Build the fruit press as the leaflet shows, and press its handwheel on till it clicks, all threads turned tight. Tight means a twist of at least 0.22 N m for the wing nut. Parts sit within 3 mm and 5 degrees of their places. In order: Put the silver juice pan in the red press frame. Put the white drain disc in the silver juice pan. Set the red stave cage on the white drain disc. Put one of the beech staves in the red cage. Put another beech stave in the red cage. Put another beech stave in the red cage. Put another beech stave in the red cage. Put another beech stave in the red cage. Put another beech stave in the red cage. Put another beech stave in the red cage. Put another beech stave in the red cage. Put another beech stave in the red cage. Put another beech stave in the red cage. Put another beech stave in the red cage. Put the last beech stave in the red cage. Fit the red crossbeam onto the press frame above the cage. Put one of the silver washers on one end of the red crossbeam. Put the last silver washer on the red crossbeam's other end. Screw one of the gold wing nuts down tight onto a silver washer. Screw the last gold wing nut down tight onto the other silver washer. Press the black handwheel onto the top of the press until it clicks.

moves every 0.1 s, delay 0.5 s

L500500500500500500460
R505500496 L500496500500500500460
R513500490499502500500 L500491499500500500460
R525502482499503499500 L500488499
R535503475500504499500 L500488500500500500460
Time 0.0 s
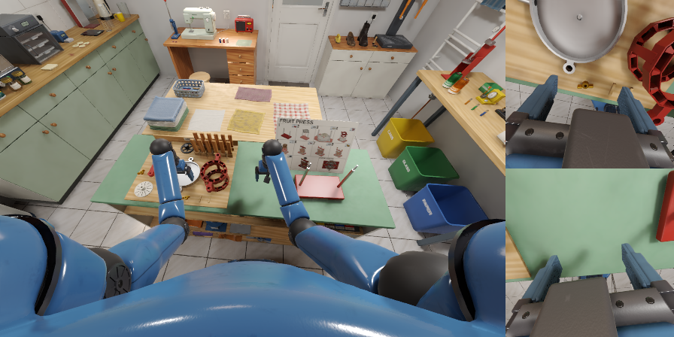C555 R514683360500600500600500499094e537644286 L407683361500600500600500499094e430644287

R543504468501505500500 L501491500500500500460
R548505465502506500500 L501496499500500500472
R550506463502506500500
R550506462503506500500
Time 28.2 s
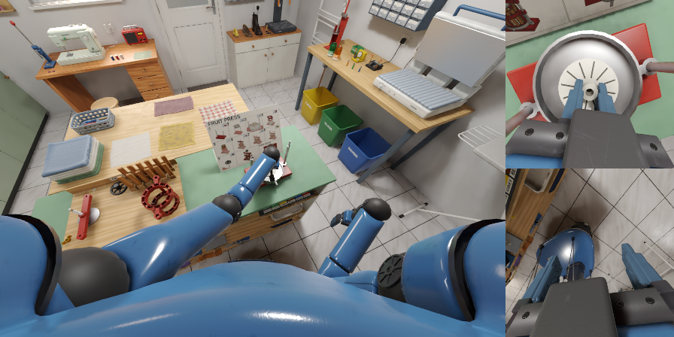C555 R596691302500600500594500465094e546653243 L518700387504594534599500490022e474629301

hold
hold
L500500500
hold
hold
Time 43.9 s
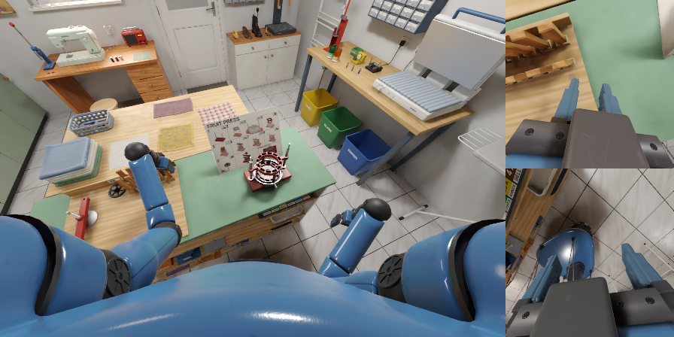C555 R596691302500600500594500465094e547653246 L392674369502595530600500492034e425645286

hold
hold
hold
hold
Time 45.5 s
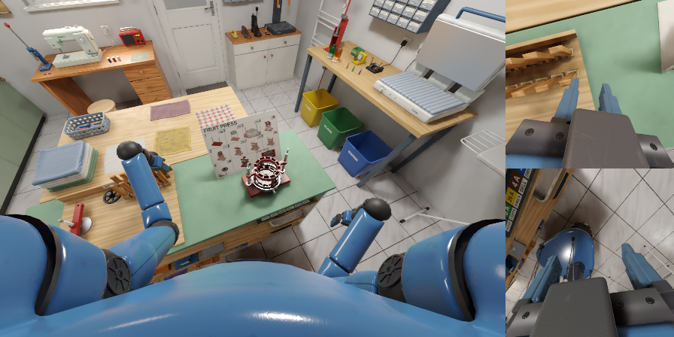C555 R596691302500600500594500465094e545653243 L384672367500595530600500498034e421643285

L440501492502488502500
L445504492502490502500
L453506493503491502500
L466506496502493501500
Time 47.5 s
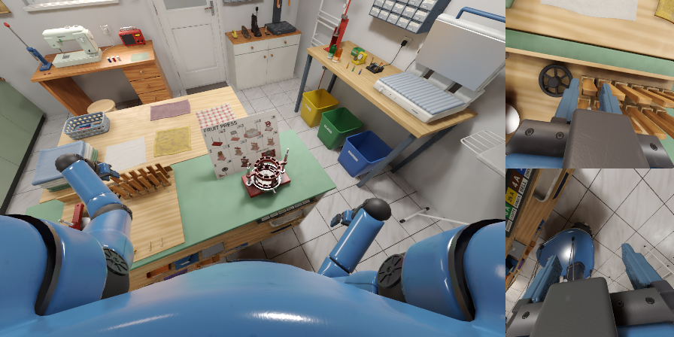C555 R596691302500600500594500465094e546653243 L322680362487594532593500536031e391625291

L500489500
L500479500
L499469501500500502500
L500461505500501504500
L505457514502502506500
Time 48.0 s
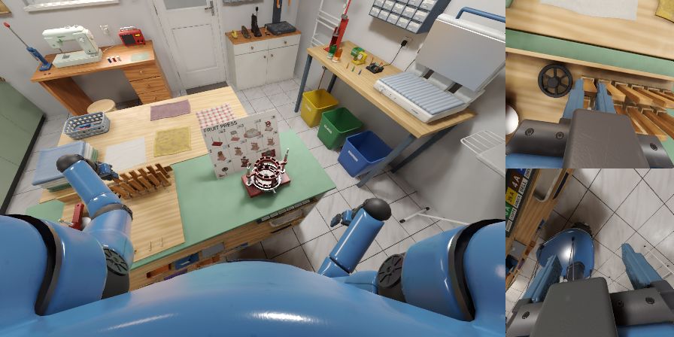C555 R596691302500600500594500465094e546653243 L323680362487594532593500536021e391625291

L512459523503504506500
L528464528501506502500
L542468529499508498500
L551473527498509496500
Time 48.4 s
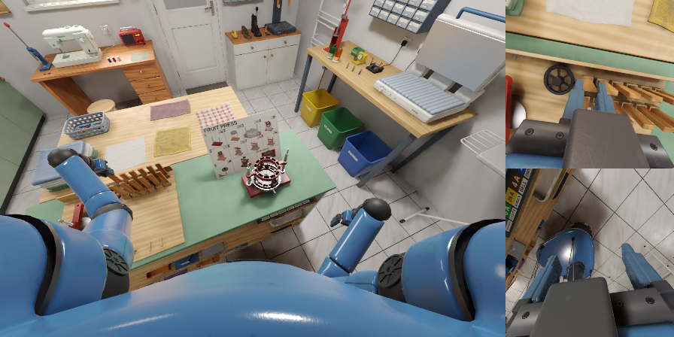C555 R596691302500600500594500465094e546653243 L322667363484593532593503536021e391625292

L554476525498509496500
L555477525498509497500
L555477524499509497500
L555477523499508498500
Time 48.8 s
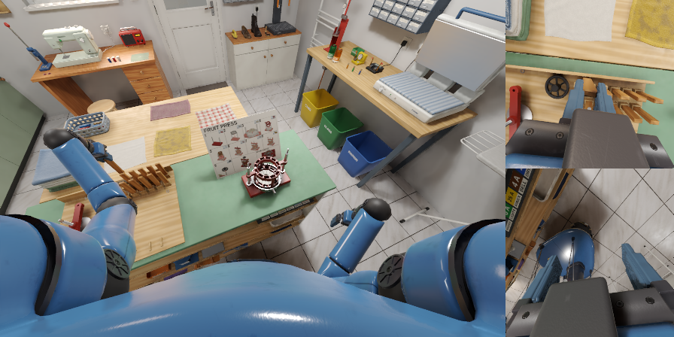C555 R596691302500600500594500465094e546653243 L334651374484592535596506528021e395623298

L554477523499508498500
L554476523500509498500
L555475522501509499500
L555475521501509499500
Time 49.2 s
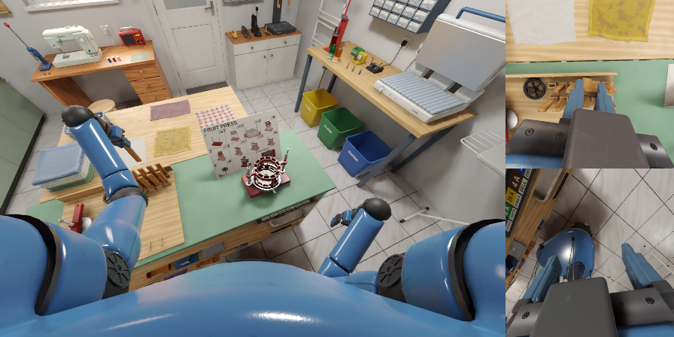C555 R596691302500600500594500465094e546653243 L358641385493594535599502515021e402622306

L555474521501509499500
L555474521502509499500
L556475520502509499500
L556476518503509500500
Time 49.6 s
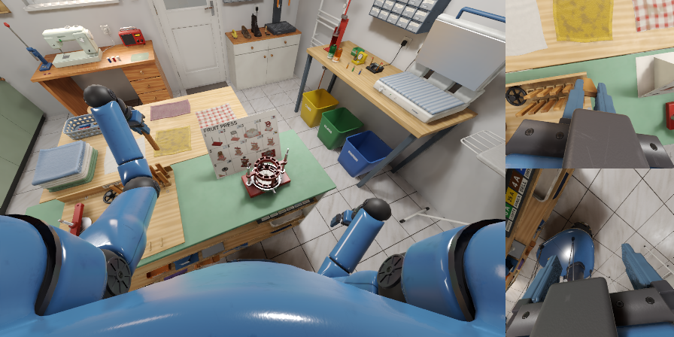C555 R596691302500600500594500465094e546653243 L382630395499594535600501502021e411619313

L557478516503509502500
L559483512503508503500
L561488507503508503500
L562498501502508502500
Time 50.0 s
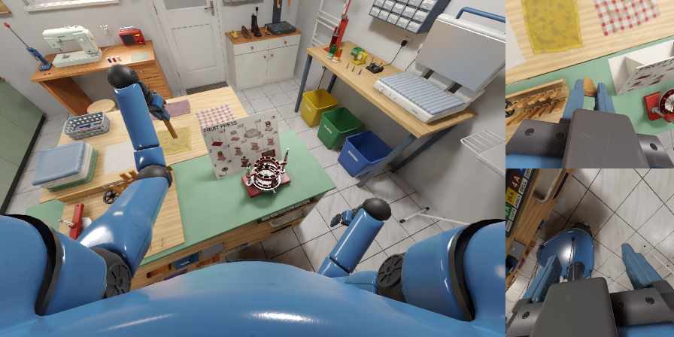C555 R596691302500600500594500465094e546653243 L406619404505593537599500488021e421613321

L561508497501508501500
L559517496500508501500
L557523496501508502500
L557527494501507501500
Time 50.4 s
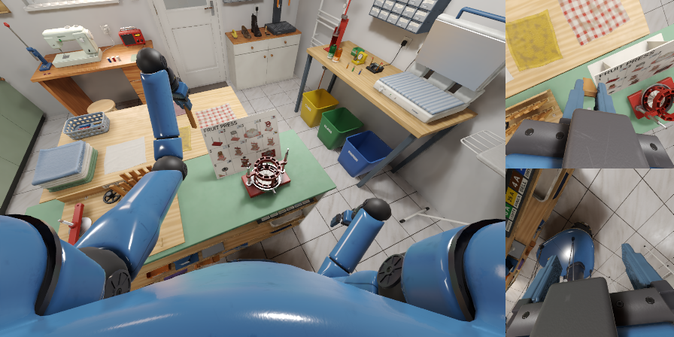C555 R596691302500600500594500465094e546653243 L429612409506592540597504477021e431610325

L556528491500507500500
L556527488499507500500
L557525484498507500500
L557523481497507499500
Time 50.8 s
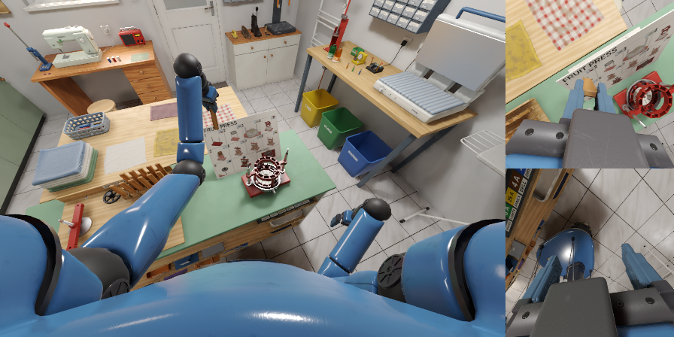C555 R596691302500600500594500465094e546653243 L459618408508591540593507464021e448615322

L556522478496507498500
L556520477496506498500
L555519477497506499500
L550517479497506499500
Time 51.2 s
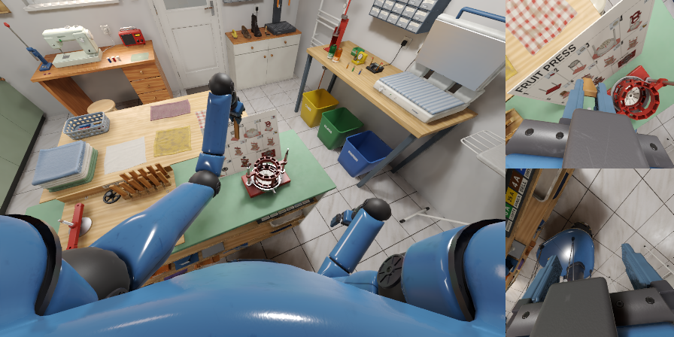C555 R596691302500600500594500465094e546653243 L484630403512592538589507455021e459621316

L544515482498506499500
L532510487498504499500
L520507491499503499500
L509503496
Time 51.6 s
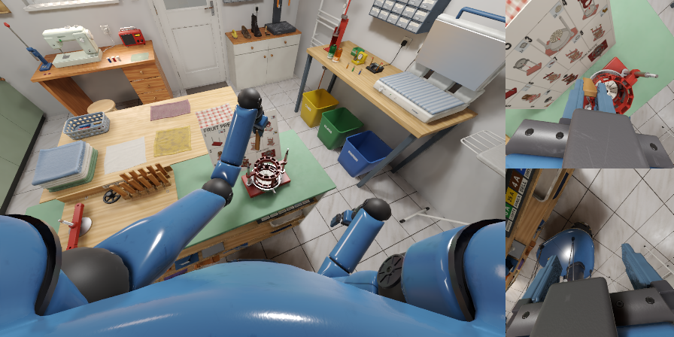C555 R596691302500600500594500465094e546653243 L508640393517593532584503446021e469623310

hold
L499499500
hold
L500500500
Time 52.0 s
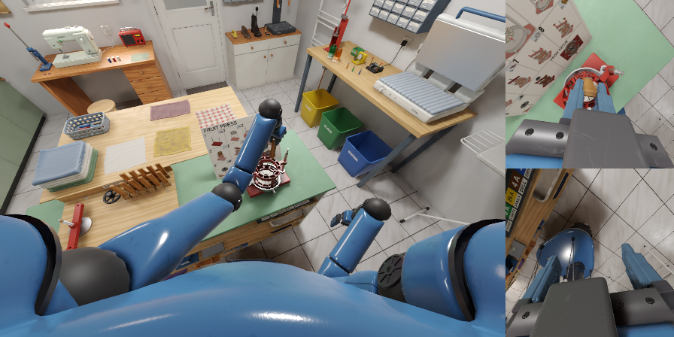C555 R596691302500600500594500465094e545653243 L523645387520594528580501441021e475623308

L499505502
L499511503500499499500
L499516502
L499519500
